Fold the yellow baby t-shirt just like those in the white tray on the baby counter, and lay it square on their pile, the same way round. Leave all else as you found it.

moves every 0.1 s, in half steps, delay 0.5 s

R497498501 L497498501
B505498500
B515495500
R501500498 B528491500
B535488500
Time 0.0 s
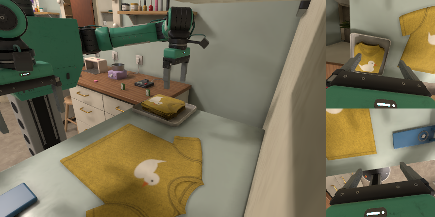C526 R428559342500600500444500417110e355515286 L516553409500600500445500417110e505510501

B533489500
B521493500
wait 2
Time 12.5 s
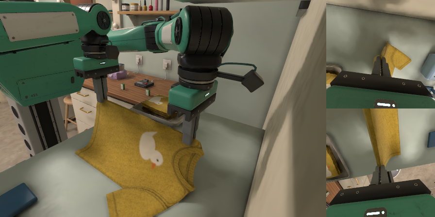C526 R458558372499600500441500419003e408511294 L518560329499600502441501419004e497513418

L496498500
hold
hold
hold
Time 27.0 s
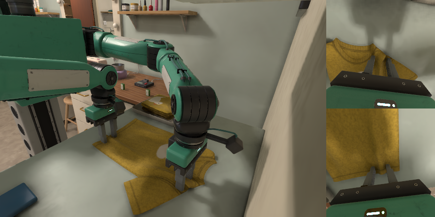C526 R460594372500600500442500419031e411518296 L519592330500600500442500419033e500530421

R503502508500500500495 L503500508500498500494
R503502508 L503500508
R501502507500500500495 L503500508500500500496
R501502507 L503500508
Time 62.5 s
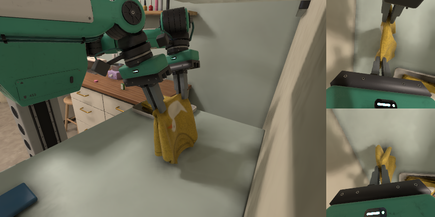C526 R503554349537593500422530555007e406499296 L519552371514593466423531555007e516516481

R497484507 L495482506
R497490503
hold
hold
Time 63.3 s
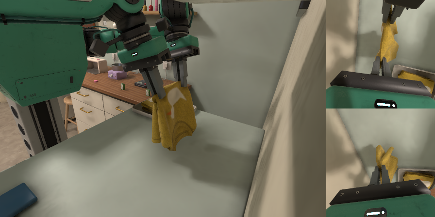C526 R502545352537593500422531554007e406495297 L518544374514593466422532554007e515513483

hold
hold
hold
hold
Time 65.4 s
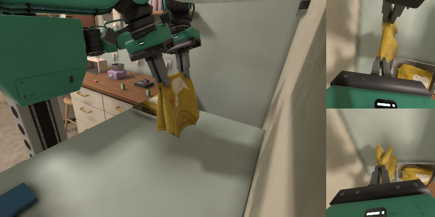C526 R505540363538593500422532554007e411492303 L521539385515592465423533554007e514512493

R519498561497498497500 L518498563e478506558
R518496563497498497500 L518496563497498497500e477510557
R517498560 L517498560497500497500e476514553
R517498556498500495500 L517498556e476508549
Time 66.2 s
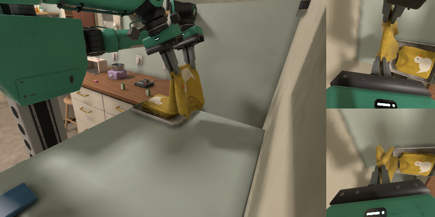C526 R514539388542591498423537552007e425488322 L530538410520591463423538552007e507515517

R508502532499500497500 L508502532
R505502524499500497500 L506502525499500497500
R501500513 L501500513
hold
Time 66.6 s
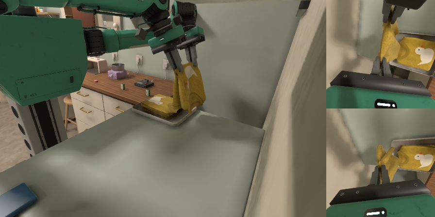C526 R518540399543590497423538552007e430488331 L534538421522590462424540551007e502517527

hold
hold
hold
hold
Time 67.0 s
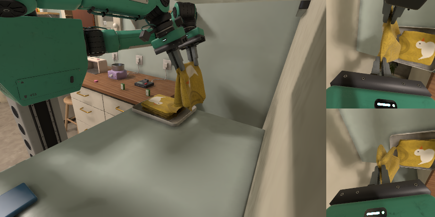C526 R520541405544590496424540551007e433488337 L536539427523589461424541551007e498519533

hold
hold
L498496499498500499500
hold
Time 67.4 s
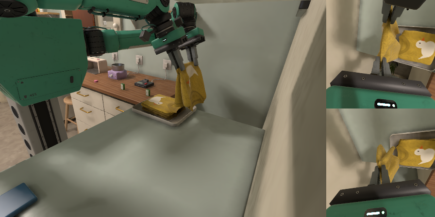C526 R520541405545589496424540551007e433488338 L536539427523589462425541551007e498519533

hold
hold
hold
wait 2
Le497484501
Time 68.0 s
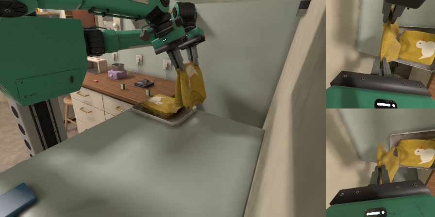C526 R520541405545589496424540551007e433488338 L536539428523589461425542551007e498519534

Le494472504
Le491466505
L496498500e492468503
Le492468503
Le493468501
Le491466500
Le491466500
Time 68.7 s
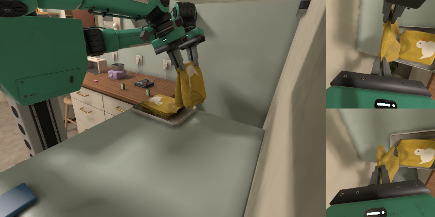C526 R520541405545589496424540551007e433488338 L536539428523589461425542551007e497516534

L496498500500500500500e491466500
Le490462498
Le490464498
Le489462495
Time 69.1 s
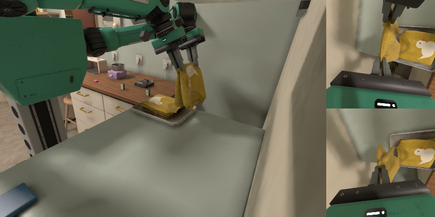C526 R520541405545589496424540551007e433488338 L536539428523589461425542551007e495509536

Le487456494
Le485454493
Le486452492
Le483448488
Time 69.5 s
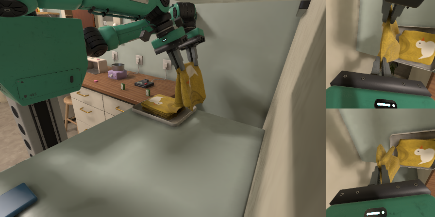C526 R520541405545589496424540551007e433488338 L536540428523589461425541551007e493502536

Le484448486
hold
hold
hold
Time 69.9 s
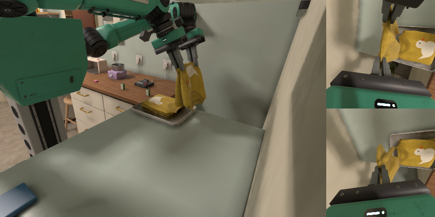C526 R520541405545589496424540551007e433488338 L536539428523589461425542551007e490493536

L497498501
hold
hold
hold
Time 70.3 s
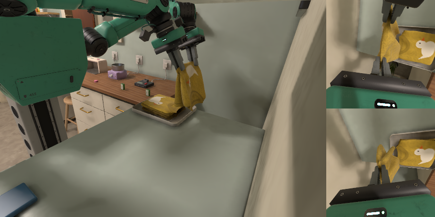C526 R520541405545589496424540551007e433488338 L536539427523589461425542551007e486484534

hold
R451522531 L450520528e492558542
R405550561 L404548558500500500500e483630582
R383584577499500502500 L383582575501500503500e476678592
R391606574502500505500 L389606573502500505500e465670574
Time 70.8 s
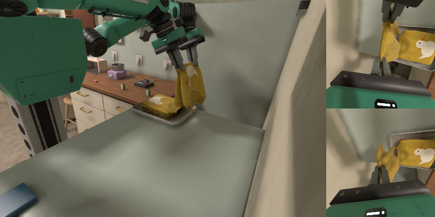C526 R520541405545589496424540551007e433488338 L536539428523589461425542551007e486484535

R406618559507500510500 L405616561505500509500e455628557
R421610546508500512500 L419608549508500512500e453586542
R440586532508500512500 L438584536508500512500e465550528
R456560524507500510500 L456560526507500510500e477528518
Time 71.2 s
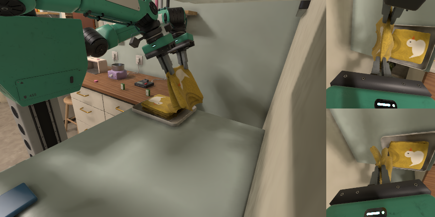C526 R508548413545589496424540551007e433487338 L524546435523589461425541551007e484497543

R474538515506500507500 L473538516506500507500e490512509
R483524508 L483524510504500506500e496504505
R491512505501498503500 L489512504e499500502
Le500496500
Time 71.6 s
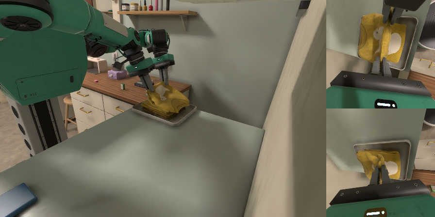C526 R490571425539592500422533553007e437494341 L506569448517592465422534552007e476525556

hold
hold
hold
hold
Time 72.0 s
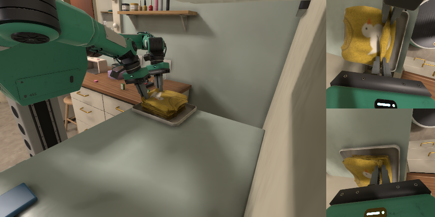C526 R485579428535594503420528554007e439499342 L501577451512594468420528553007e472529559

hold
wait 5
R494502499501500503500 L494502499502500501500
R491504500503500503500 L491504500503500503500
R491506500503500503500 L491506500502500505500
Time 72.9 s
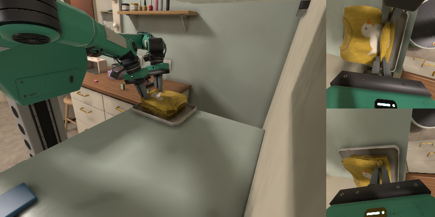C526 R485579429534594503420528553007e439500342 L501578451512594468420528553007e472529559

R493506501503500503500 L493506501
L495504502501500503500
R496502500
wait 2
L496500500
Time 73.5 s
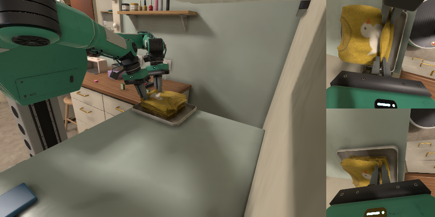C526 R485580429533594504419525554007e439501342 L500578451510595469420526554007e473528558

R495500502501500503509 L496500500502500501509
R492500503 L493498501
R491498505501500503512 L489496504501500503513
R489494504503500503500 L489494506503500503500
R489492506503500503506 L489492506503500503506
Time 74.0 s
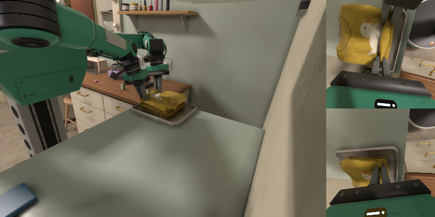C526 R484580429532595505419525554007e439501342 L500579451509595469420525554007e473528559

R489490504 L490490502
R489484504503500503504 L490484502503500503504
R490474502504500506500 L491474505504500506500
R493462501505500509504 L494462504506500507504
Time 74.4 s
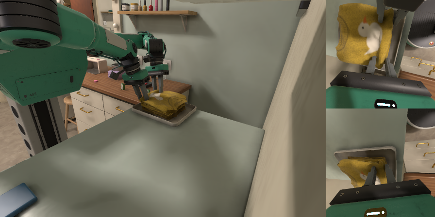C526 R483580430530595505419523554028e439502342 L499579452508595470419524554028e472528559

R495454498505500509500 L497454503505500509500
R498446495506500507508 L502448501505500509508
R501444487506500507500 L511444500505500509500
R505448483504500506510 L517448497506500507510
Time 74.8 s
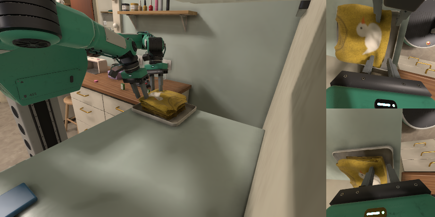C526 R482579431529596506419521554038e439501341 L498578453507596471419522554038e472528559

R509454480504500506500 L522456495505500504500
R507468484 L518468495503500503500
hold
R499496497
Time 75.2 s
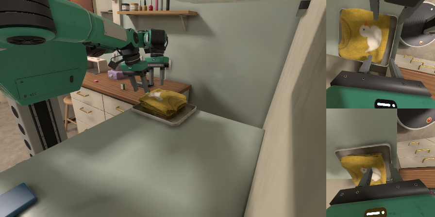C526 R481570431523597510418513555050e438500339 L497568454500597475418515555050e475526557

hold
hold
R503500493500500500497 L508498497500500500497
R509500484502500501494 L519500496499500502494
